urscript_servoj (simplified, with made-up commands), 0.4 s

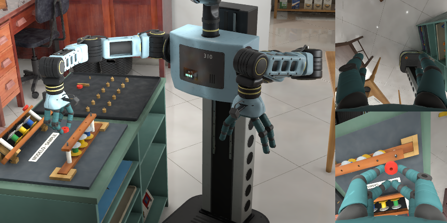R joints 95 37 -86 63 90 -98 18, 588 -272 153, -1 0 -100, 99 15 -1, 21, tips 19 -18 131, 19 19 131, -19 8 128, -19 -8 128. L joints 126 54 -111 68 -74 105 -77, 519 403 276, 0 0 -100, 0 -100 0, 112, tips 19 66 131, 19 -66 131, -19 -66 131, -19 66 131. Torso joints 603. Base. Camera 1622 954 947, -73 -54 -43, -59 81 -2
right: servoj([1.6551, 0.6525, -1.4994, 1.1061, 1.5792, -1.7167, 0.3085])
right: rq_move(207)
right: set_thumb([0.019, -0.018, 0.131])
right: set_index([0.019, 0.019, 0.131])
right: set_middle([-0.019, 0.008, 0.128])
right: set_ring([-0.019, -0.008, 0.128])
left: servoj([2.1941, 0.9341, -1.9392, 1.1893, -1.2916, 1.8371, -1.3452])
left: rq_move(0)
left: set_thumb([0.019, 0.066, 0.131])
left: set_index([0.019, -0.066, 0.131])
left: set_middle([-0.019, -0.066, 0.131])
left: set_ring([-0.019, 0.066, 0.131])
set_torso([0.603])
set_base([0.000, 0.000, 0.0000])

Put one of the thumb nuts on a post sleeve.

right: servoj([1.6114, 0.5702, -1.5027, 1.0287, 1.5479, -1.6620, 0.0463])
right: rq_move(241)
right: set_thumb([0.019, -0.014, 0.130])
right: set_index([0.019, 0.012, 0.129])
right: set_middle([-0.019, 0.013, 0.130])
right: set_ring([-0.019, -0.013, 0.130])
left: servoj([2.1947, 0.9346, -1.9387, 1.1891, -1.2905, 1.8384, -1.3454])
set_base([0.000, 0.000, 0.0001])
